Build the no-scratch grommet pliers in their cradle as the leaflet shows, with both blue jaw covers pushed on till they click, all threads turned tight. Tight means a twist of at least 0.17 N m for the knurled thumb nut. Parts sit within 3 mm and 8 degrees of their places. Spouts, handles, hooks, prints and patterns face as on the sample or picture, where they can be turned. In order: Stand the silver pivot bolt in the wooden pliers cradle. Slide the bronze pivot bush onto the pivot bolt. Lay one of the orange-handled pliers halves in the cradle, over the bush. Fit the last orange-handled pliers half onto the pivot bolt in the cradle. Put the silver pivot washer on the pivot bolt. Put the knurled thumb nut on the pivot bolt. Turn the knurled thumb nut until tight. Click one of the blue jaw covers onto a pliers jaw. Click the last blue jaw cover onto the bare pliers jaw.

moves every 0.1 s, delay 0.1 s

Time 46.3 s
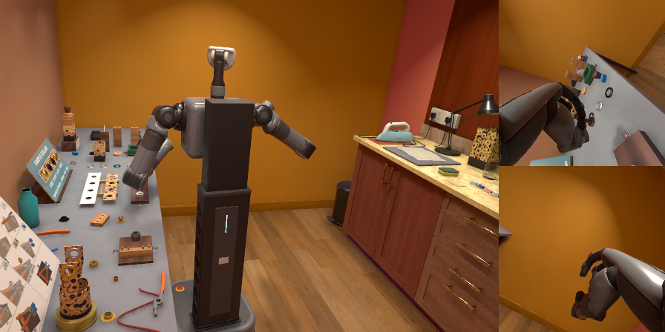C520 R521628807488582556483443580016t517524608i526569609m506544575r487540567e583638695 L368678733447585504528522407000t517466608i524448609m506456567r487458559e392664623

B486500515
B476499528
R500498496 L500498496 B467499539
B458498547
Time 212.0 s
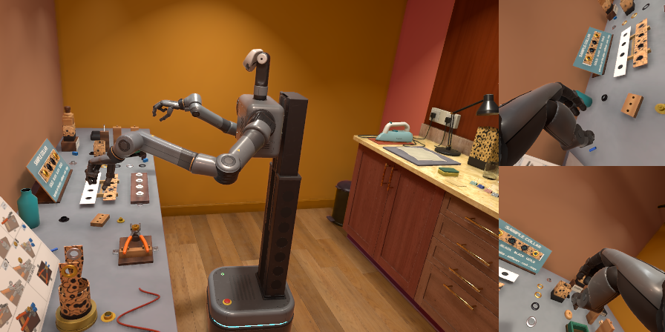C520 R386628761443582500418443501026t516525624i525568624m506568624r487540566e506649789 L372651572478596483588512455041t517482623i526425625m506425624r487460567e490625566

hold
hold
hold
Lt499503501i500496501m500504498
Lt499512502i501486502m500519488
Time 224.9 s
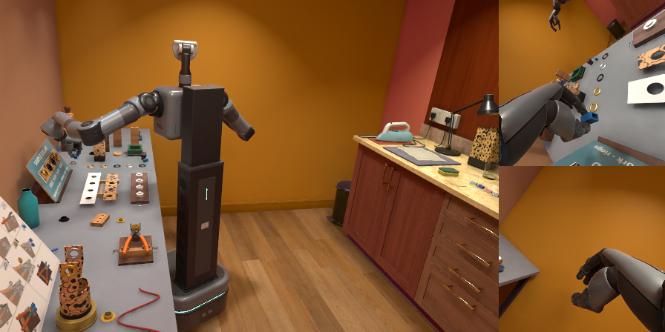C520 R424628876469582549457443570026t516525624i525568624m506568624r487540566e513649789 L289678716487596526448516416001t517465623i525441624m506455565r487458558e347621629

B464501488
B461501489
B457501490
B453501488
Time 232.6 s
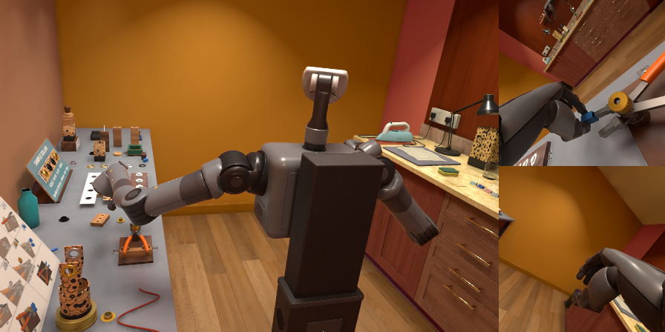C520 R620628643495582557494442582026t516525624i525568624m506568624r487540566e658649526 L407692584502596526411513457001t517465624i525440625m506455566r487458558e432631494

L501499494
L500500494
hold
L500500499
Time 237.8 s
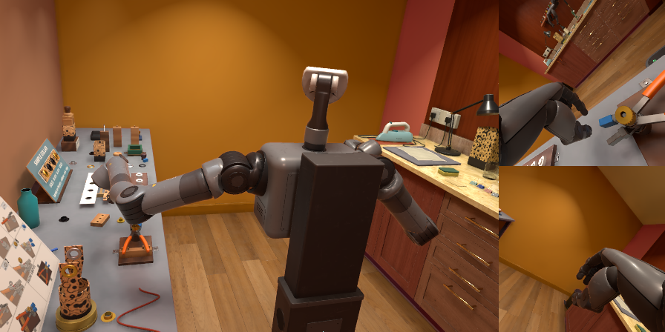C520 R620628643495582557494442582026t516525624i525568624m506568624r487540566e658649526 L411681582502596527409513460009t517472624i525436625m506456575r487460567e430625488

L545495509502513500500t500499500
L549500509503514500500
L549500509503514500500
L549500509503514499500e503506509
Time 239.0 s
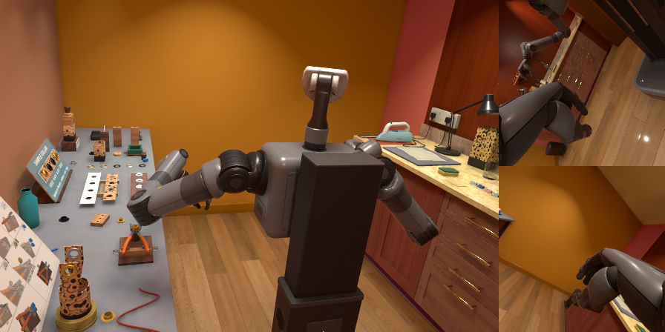C520 R620628643495582557494442582026t516525624i525568624m506568624r487540566e658649526 L474678596522593531404516523008t517471624i525436625m506456575r487460567e436637505

L549500510502514498500e512508528
L549500509502514498500
L549500509502514498500
L549500509502514498500
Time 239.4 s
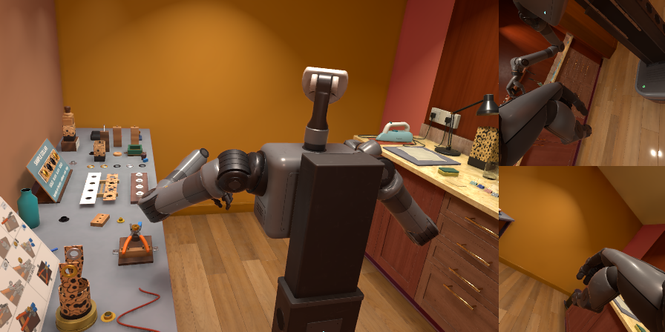C520 R620628643495582557494442582026t516525624i525568624m506568624r487540566e658649526 L495678601531591527412517544008t517471624i525436625m506456575r487460567e442640519

L549500509502514498500
L549500509502514498500
L546500509502514498500
L537499507502511498500
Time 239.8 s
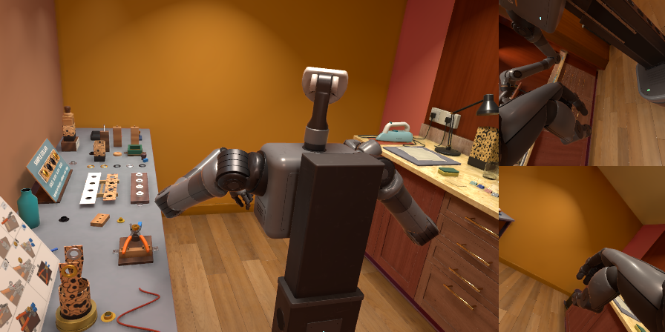C520 R620628643495582557494442582026t516525624i525568624m506568624r487540566e658649526 L517679606539589522424518562008t517471624i525436625m506456575r487460567e453642534

L528500505501508499500
L515500502
hold
hold
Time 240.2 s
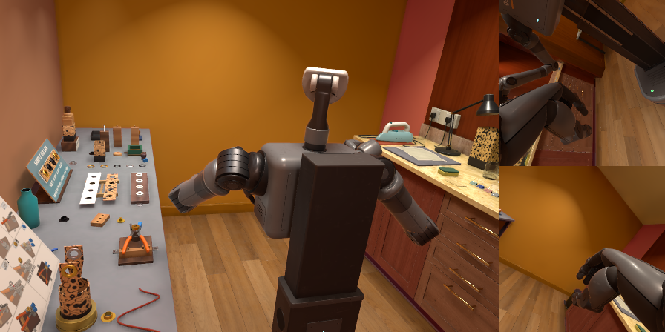C520 R620628643495582557494443582026t516525624i525568624m506568624r487540566e658649526 L527678609542589519431518570008t517471624i525436625m506456575r487460567e458642539

hold
hold
B503500501
B507500502
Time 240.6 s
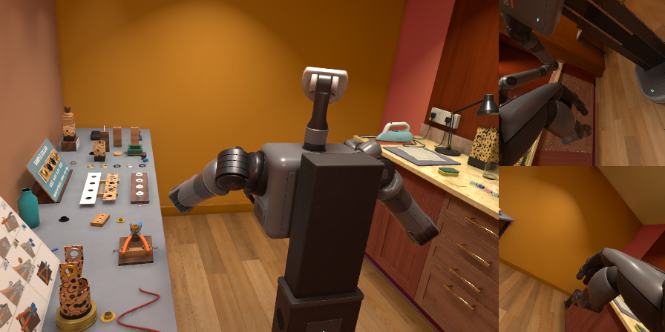C520 R620628643495582557494442582026t516525624i525568624m506568624r487540566e658649526 L526678609542589519430518570008t517471624i525436625m506456575r487460567e458642539

B512500504
B517500506
B523500507
B528500508
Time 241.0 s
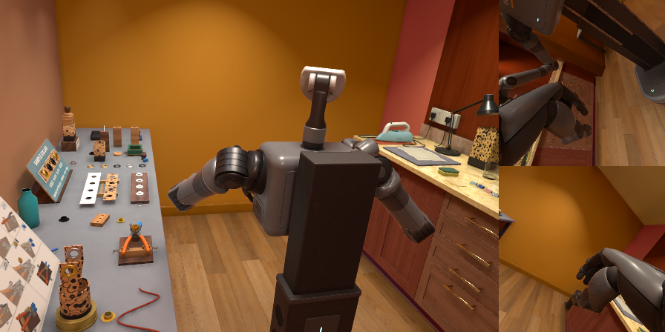C520 R617628649494582557493442581026t516525624i525568624m506568624r487540566e655649535 L523678614542589520430518569008t517471624i525436625m506456575r487460567e455642545

B532500510
B536500512
B541501513
B545501514
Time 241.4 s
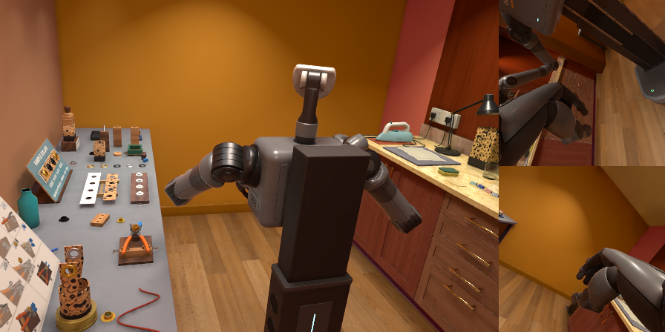C520 R608628665493582557491442581026t516525624i525568624m506568624r487540566e650649553 L516678627541589521428518567008t517471624i525436625m506456575r487460567e449642556

B549501514
B553501514
B557501516
B560501517
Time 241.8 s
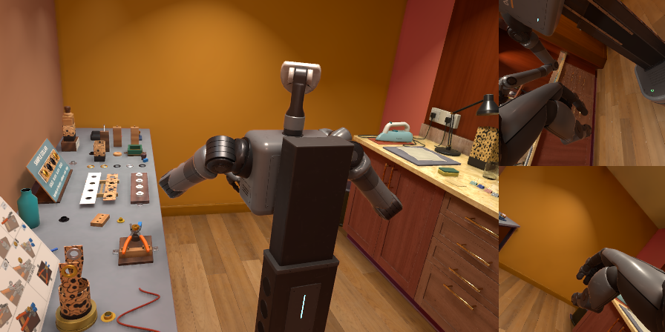C520 R594628689490582557487442581026t516525624i525568624m506568624r487540566e640649580 L503678646540589523424518563008t517471624i525436625m506456575r487460567e440642573

B563501518
B565501520
B567501521
L499500500 B569501521
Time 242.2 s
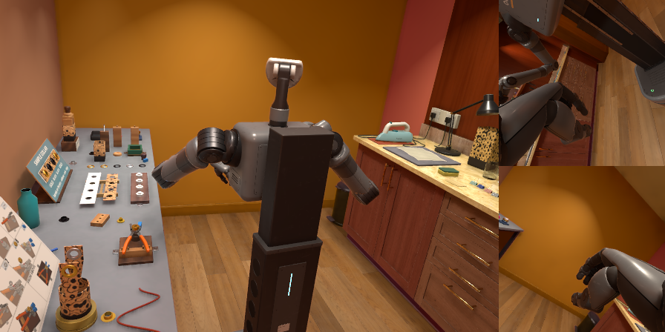C520 R574628718487582556482442580026t516525624i525568624m506568624r487540566e627649612 L487678670539589525421518559008t517471624i525436625m506456575r487460567e427642593

R499500500 B572502521
B573502522
B573502521
B574501520
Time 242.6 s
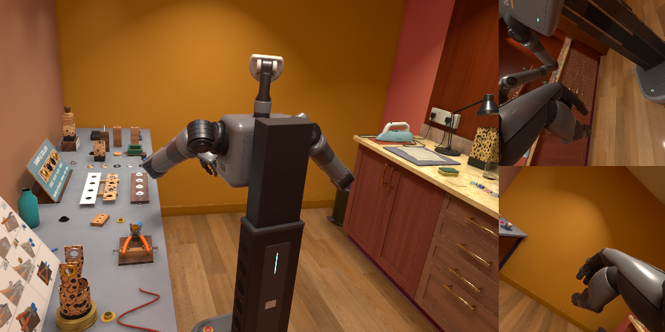C520 R550628749483582555477443578026t516525624i525568624m506568624r487540566e610650647 L466678695537589528417518553008t517471624i525436625m506456575r487460567e412642615

B574501520
B574502522
B574502523
B573502521
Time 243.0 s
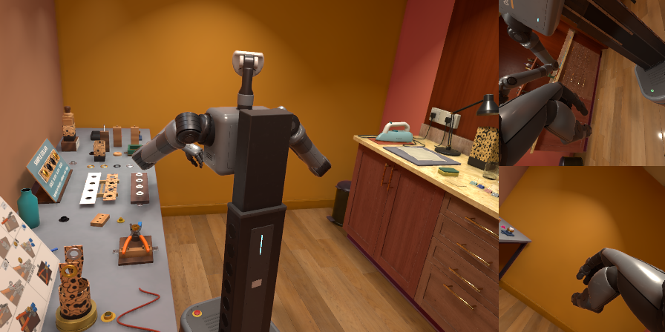C520 R524628779479582554472442577026t516525624i525568624m506568624r487540566e590650682 L443678720535589530414518547008t517471624i525436625m506456575r487460567e395642636

B571501519
B570501520
B568501520
B566502521
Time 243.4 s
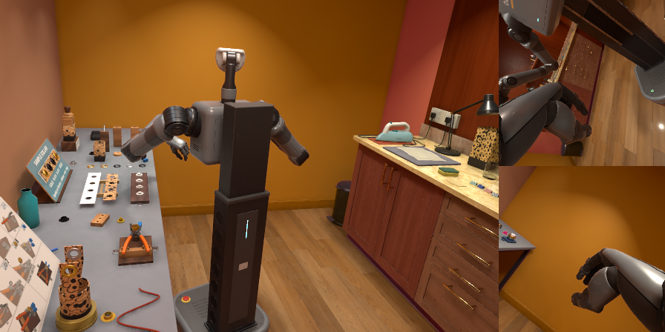C520 R497628806476582552467443575026t516525624i525568624m506568624r487540566e569650713 L420678742533589532411518542008t517471624i525436625m506456575r487460567e377642656

B564502520
B561501517
R501499499 B558501514
B554501515
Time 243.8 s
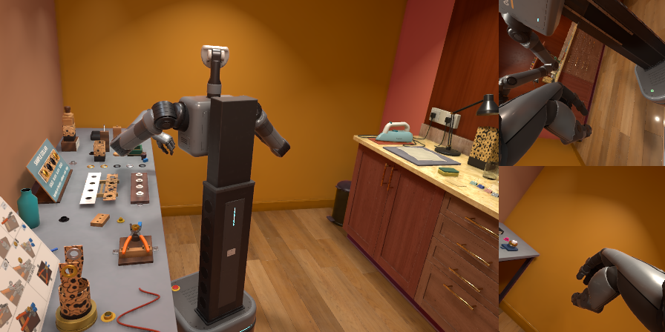C520 R471628829473582551463443573026t516525624i525568624m506568624r487540566e549649739 L398679761531589534409518537008t517471624i525436625m506456575r487460567e361642671

B550501516
B546501513
B543501512
B539501511
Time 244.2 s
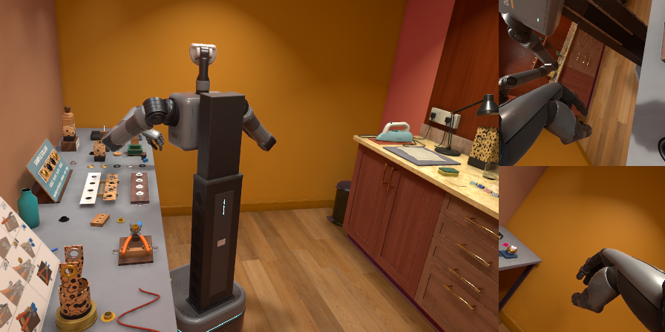C520 R450628845471582550459443571026t516525624i525568624m506568624r487540566e533649758 L380678774530589536407518533008t517471624i525436625m506456575r487460567e347642682

L501500500 B534501509
B529500507
B524500505
B519500505
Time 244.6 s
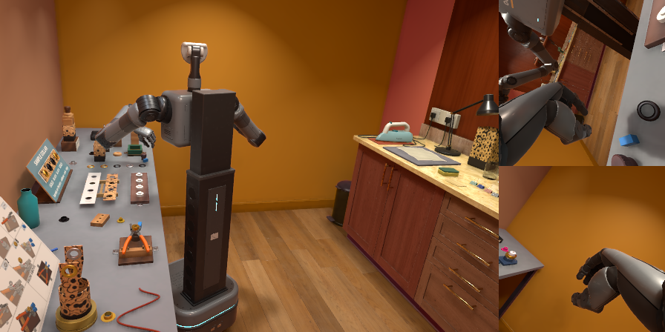C520 R437628855470582549457443570026t516525624i525568624m506568624r487540566e524649768 L369679782529589536406518530008t517471624i525436625m506456575r487460567e340642688

B514500506
B509500505
hold
hold
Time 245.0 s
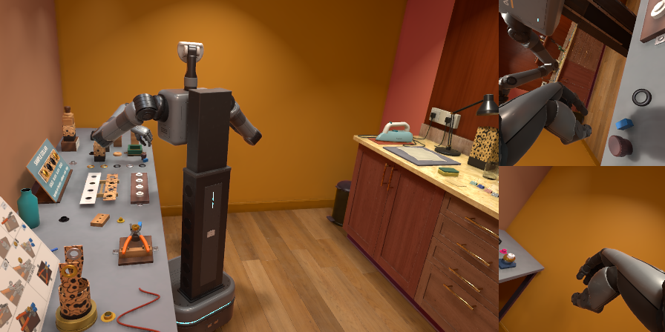C520 R430628860469582548457443570026t516525624i525568624m506568624r487540566e519649774 L364679786528589537406518529008t517471624i525436625m506456575r487460567e336642692

hold
hold
hold
hold
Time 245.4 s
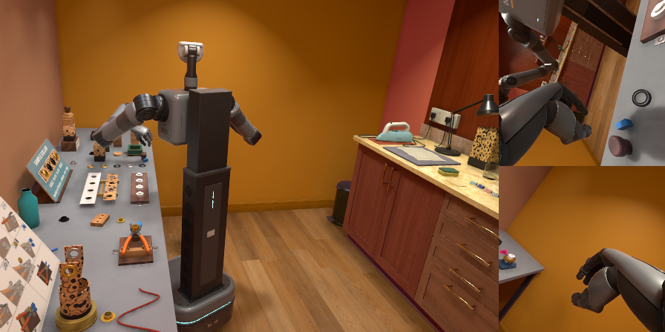C520 R431628859469582548457442569026t516525624i525568624m506568624r487540566e519649774 L364678785528589537406518529008t517471624i525436625m506456575r487460567e336642692

hold
hold
L496502492500499500500t500502500i500498501
L493506486500498500500t500505500i501495501
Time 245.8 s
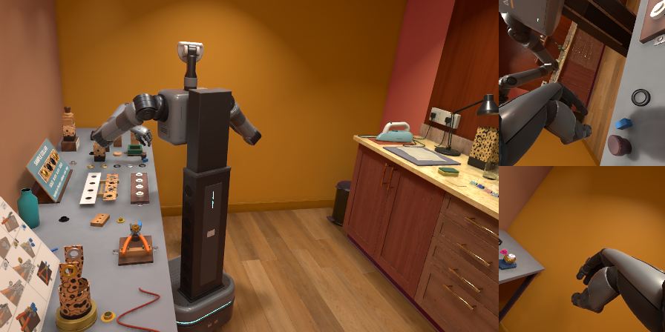C520 R430628860469582548457442569026t516525624i525568624m506568624r487540566e519649774 L364678785528589537406518529008t517471624i525436625m506456575r487460567e336643690

L493513487i500496500
L496518493501499499500
L498515497
L500508499
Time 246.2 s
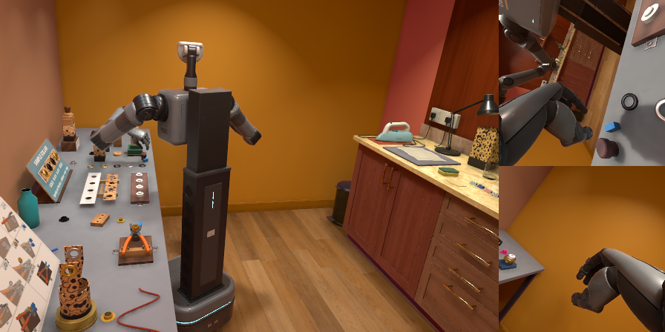C520 R430628859469582548457442569026t516525624i525568624m506568624r487540566e518649774 L361684781528588538405518527015t517475624i525432625m506456575r487460567e336644686

L500503500
L500501500
hold
L500500500
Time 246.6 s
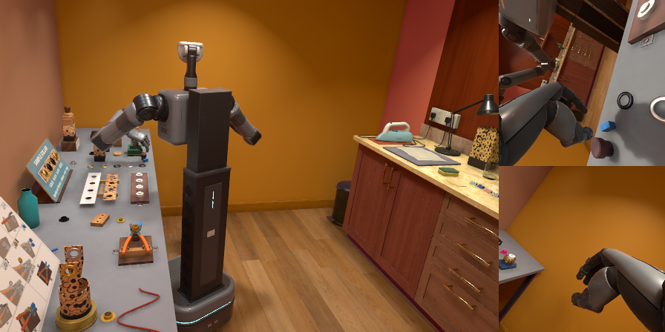C520 R430628860469582548457442569026t516525624i525568624m506568624r487540566e519649774 L361686780528588538405518527015t517476624i525432625m506456575r487460567e337645686

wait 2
L501509500
L501518501
L501522501
L502521501
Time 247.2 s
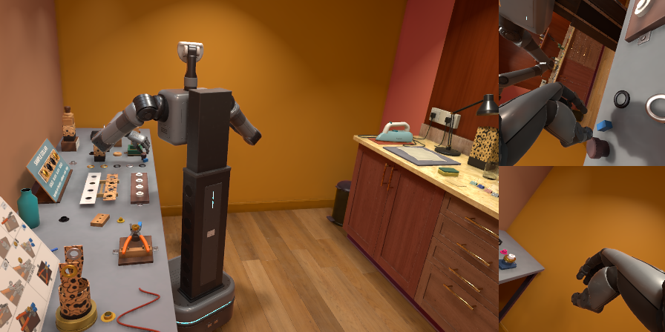C520 R430628860469582548457442569026t516525624i525568624m506568624r487540566e519649774 L362691781528588538405518527015t517476624i525432625m506456575r487460567e338647687

L501518500
L500516500
L501515499
L501513499499500501500
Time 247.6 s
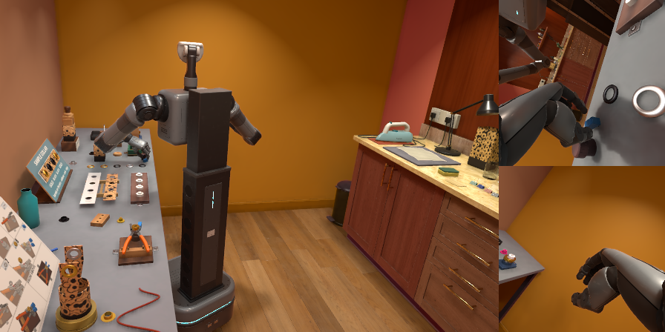C520 R430628860469582548457442569026t516525624i525568624m506568624r487540566e519649774 L362699781528588538405518527015t517476624i525432625m506456575r487460567e340648688

L500507500
L499502500500500500500
hold
hold
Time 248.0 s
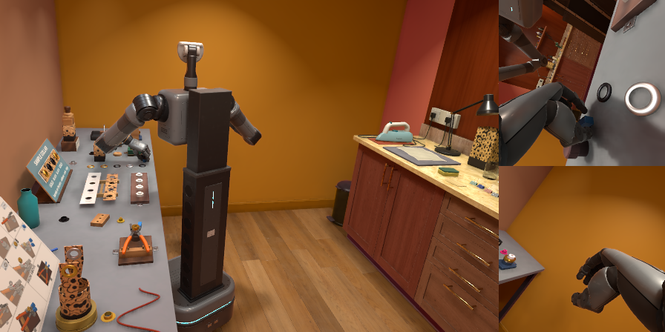C520 R430628859469582548457442569026t516525624i525568624m506568624r487540566e519649774 L362701781527588538405518527014t516475624i525432625m506456575r487460567e340649688

Lt501496500i500503500
Lt501494500i500505500
hold
Lt501495500i500505500
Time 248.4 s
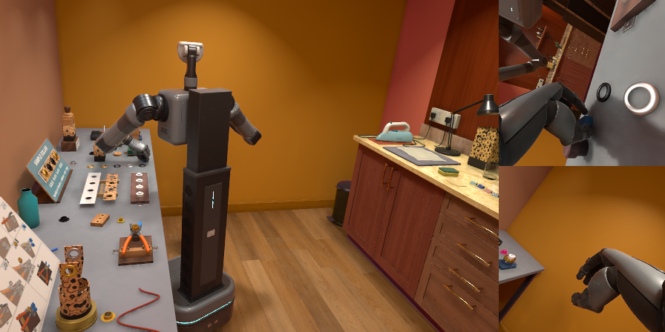C520 R430628860469582548457442569026t516525624i525568624m506568624r487540566e519649774 L362701781527588538405518527008t516471624i525436625m506456575r487460567e340649688

Lt501495500i500505500
Lt501495500i500505500
Lt501495500i500505500
Lt501499500
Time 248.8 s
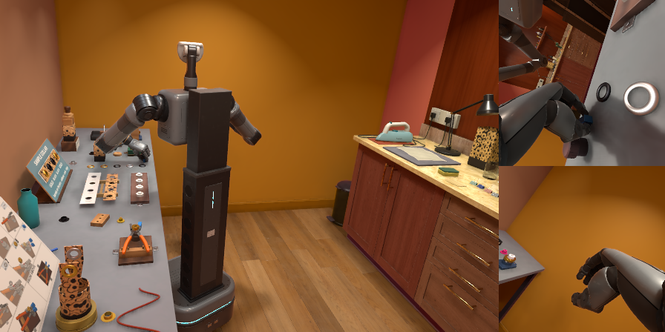C520 R430628860469582548457442569026t516525624i525568624m506568624r487540566e519649774 L362701781527588538405518527003t516467624i525440625m506456575r487460567e340649688

Lt501495498i499505498m500500499r500500499
Lt501490497i499509496m500500497r500500497
Lt502488496i499510495
Lt502493498i500506498m500500497r500500497
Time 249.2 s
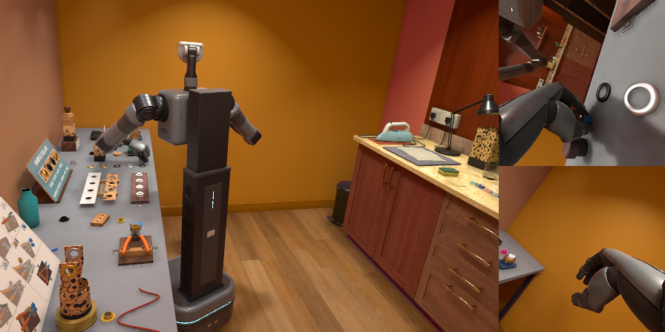C520 R430628860469582548457442569026t516525624i525568624m506568624r487540566e519649774 L362702781528588538405518527000t515466623i524442624m506456572r487460564e341649688

Lt503495499i500504499m500500497r500500497
Lm500500497r500500497
Lt502495499i500506498m500500497r500500497
L500499501m500500497r500499498
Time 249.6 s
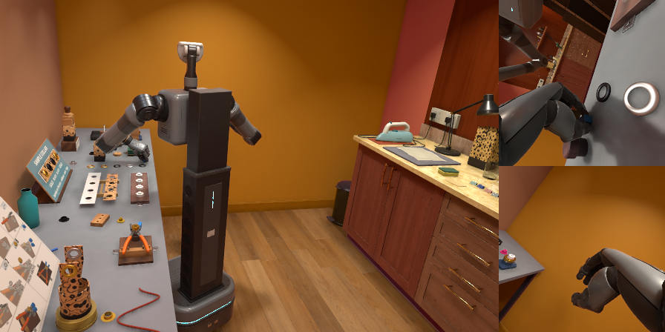C520 R430628860469582548457442569026t516525624i525568624m506568624r487540566e519649774 L362701781528588538405518527001t516466623i525441625m506456569r487460561e341649688

L500495501
L500489500
L500481499m500500499r500499499
L500474499500499500500
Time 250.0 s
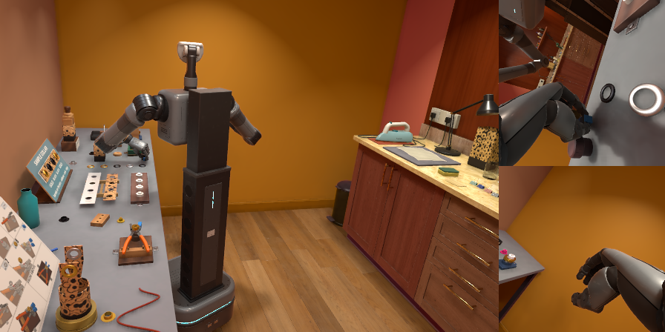C520 R430628860469582548457442569026t516525624i525568624m506568624r487540566e519649774 L362697781528588538405518527001t516466623i525442625m506456567r487459559e339648687

L498464498500496500500
L496458497500491500500
L495466495500486500500e490495478
L494478493500483499500t501493498i499507498m500500499r500500499e493498473
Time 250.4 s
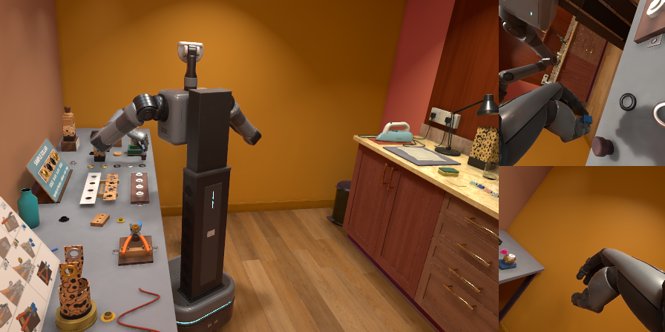C520 R430628860469582548457442569026t516525624i525568624m506568624r487540566e519650774 L360681780522589541403517514001t516466623i525442625m506456566r487458559e336645681

L492489493500482499500t501491497i499508497m500499498r500499498
L492496494500481499500t501493498i499507498
L493500494500481500500t502495499i500505498
L493500494501481500500r500500501
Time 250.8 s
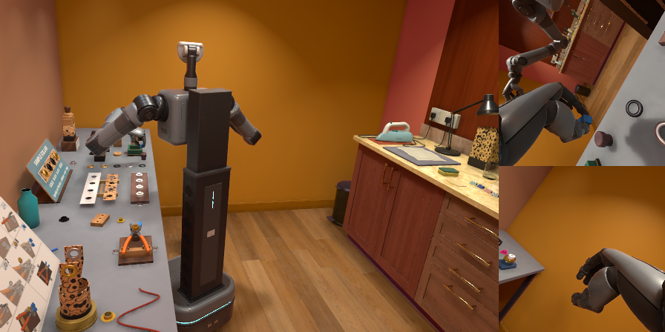C520 R430628860469582548457443569026t516525624i525568624m506568624r487540566e519650774 L357678777510589545403518486001t515466623i525442625m506455564r486457557e336647668

L493500494501482500500m500501501
L493500493500482500500r500501501
L493500493500481500500
L493500494500481500500
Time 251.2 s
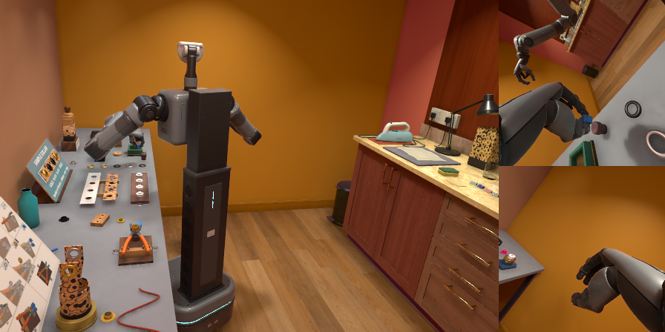C520 R430628860469582548457442569026t516525624i525568624m506568624r487540566e519650774 L354678774497589546410518460001t516466623i525442625m506456565r487458558e339648658

L493500494501481500500i500506498
L493500494501481500500i500505499
L493501494500482500500
L493500494500482500500
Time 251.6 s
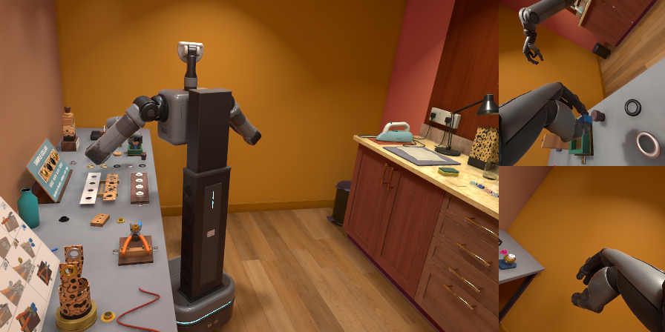C520 R430628860469582548457442569026t516525624i525568624m506568624r487540566e519650774 L351678772486588545423519439001t516466623i525441625m506456565r487458558e343649651

L493500494500481500500
L493500495500481500500t501494498i499507497
L493501495500481500500t501492498i499508497m500499499e528518493
L493501494500481501500t502491497i499509496r500499499
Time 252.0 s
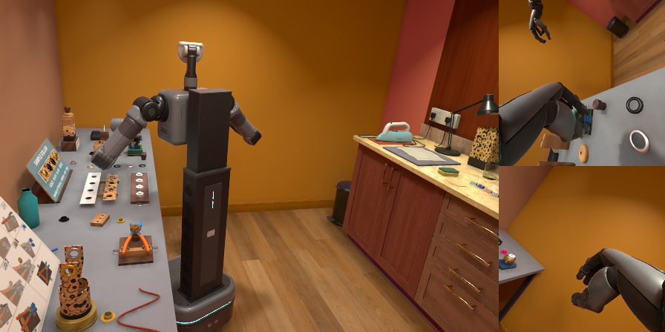C520 R430628860469582548457442569026t516525624i525568624m506568624r487540566e519649774 L347678768473589538447519418000t516466623i524442625m506456565r487458558e354656646

L493500494501481501500t502489497i499510497
L493500495500481501500t503488496i499511496m500500499
L493500495500481500500r500500499
L493500495500481500500i499512495
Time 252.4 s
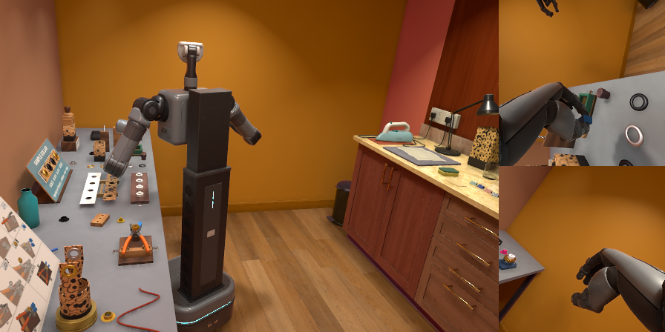C520 R430628860469582548457442569026t516525624i525568624m506568624r487540566e519649774 L343678766464588529472519406000t515465623i524442625m506455564r486457557e367663646

L492500495500481501500t503491497i499510496
L492500495500482501500t503489497i499511496
L493500495500482501500i499511496
L493500495500481501500t503490497i499509496
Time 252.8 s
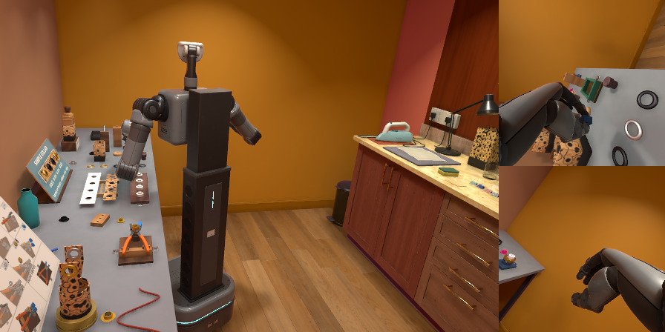C520 R430628860469582548457442569026t516525624i525568624m506568624r487540566e519649774 L340678763457588518499519402000t515465623i524442625m506455564r486457557e379667650

L492500495500481500500t503489497i499511496
L492500496500481500500t503490497i499510496
L492500496500481501500t503494498i499506498
L493500495500481501500t503493498i499507497e506503511
